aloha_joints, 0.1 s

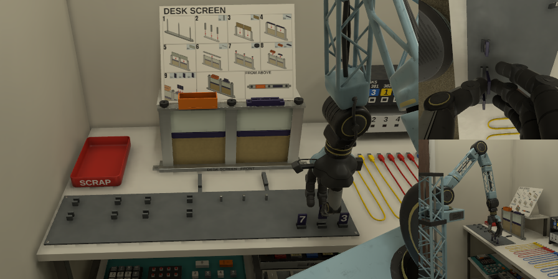R joints 7 38 -18 137 89 11 -84, 475 -181 71, 9 -4 -99, 90 -42 10, 1, tips 0 -13 176, 30 19 178, 0 11 178, -30 19 178. Torso joints 567. Base. Camera -116 449 761, 76 -39 -52, -46 -89 -1
[0.123, 0.660, -0.315, 2.397, 1.546, 0.185, -1.463, 0.00, 0.000, -0.013, 0.176, 0.030, 0.019, 0.178, 0.000, 0.011, 0.178, -0.030, 0.019, 0.178, 0.567, 0.000, 0.000, 0.000]

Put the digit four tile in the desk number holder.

[0.017, 0.630, -0.421, 2.390, 1.298, 0.232, -1.196, 0.00, 0.000, -0.008, 0.175, 0.030, 0.020, 0.178, 0.000, 0.003, 0.175, -0.030, 0.018, 0.178, 0.567, 0.000, 0.000, 0.000]
